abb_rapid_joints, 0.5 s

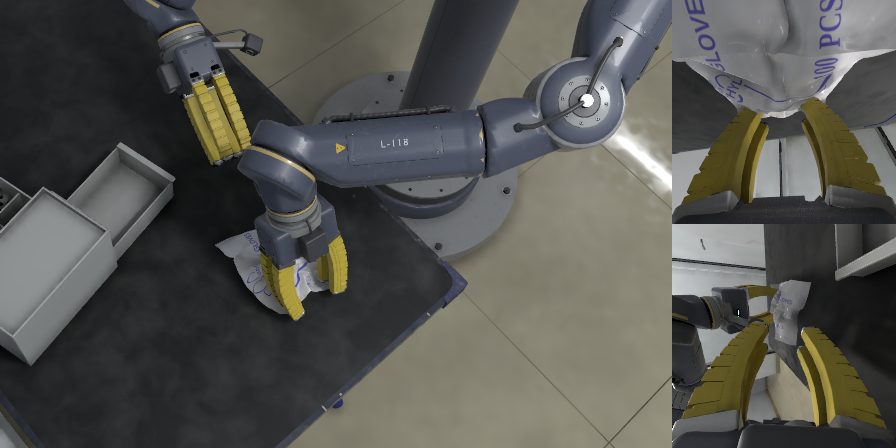R joints 40 24 -53 80 104 -46 47, 662 18 85, 28 86 -42, -13 -40 -91, 41. L joints 60 16 -75 60 80 -115 159, 710 223 22, 8 40 -91, -98 21 0, 47. Camera 1103 449 1115, -40 -22 -89, -68 73 12
T_ROB_R: MoveAbsJ [39.6,23.8,-53.1,79.9,104.2,-46.3,47.1], vmax, fine, tool0;
T_ROB_R: g_MoveTo 40.9;
T_ROB_L: MoveAbsJ [60.4,16.4,-74.8,60.3,79.9,-114.8,159.1], vmax, fine, tool0;
T_ROB_L: g_MoveTo 46.7;

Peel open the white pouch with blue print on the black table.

T_ROB_R: g_MoveTo 40.0;
T_ROB_L: MoveAbsJ [60.0,16.2,-74.9,59.7,79.1,-113.8,158.4], vmax, fine, tool0;
T_ROB_L: g_MoveTo 36.9;
